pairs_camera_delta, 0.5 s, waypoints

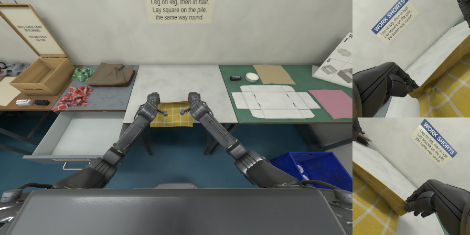R 86 -104 725, -3 11 99, -5 -99 10, 0, tips 14 36 106, 20 44 106, 4 41 106, -11 38 103, -23 40 92. L -111 -97 721, 2 10 99, -4 99 -10, 0, tips 8 -46 101, 19 -40 105, 3 -65 105, -10 -67 102, -23 -69 92. Base. Head 0 56. Camera 1389, 0 -56 -83

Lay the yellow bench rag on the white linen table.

R: position x=+2 y=+51 z=+3 rotation rx=+14.6 ry=-0.7 rz=+0.5 thumb thumb_x=+1 thumb_y=+20 thumb_z=-8 index index_x=-3 index_y=-13 index_z=-5 middle middle_x=+1 middle_y=-5 middle_z=-3 ring ring_x=+0 ring_y=+0 ring_z=+0 | L: position x=-1 y=+52 z=+4 rotation rx=+14.6 ry=+0.6 rz=-0.2 grip=+1 thumb thumb_x=+6 thumb_y=-7 thumb_z=-3 index index_x=-2 index_y=+7 index_z=-3 middle middle_x=+0 middle_y=+0 middle_z=+0 ring ring_x=+0 ring_y=+0 ring_z=+0 little little_x=+0 little_y=+1 little_z=+0 | base forward=+0 left=+0 turn_left=+0.0 | head pan=-0.2 tilt=+0.0
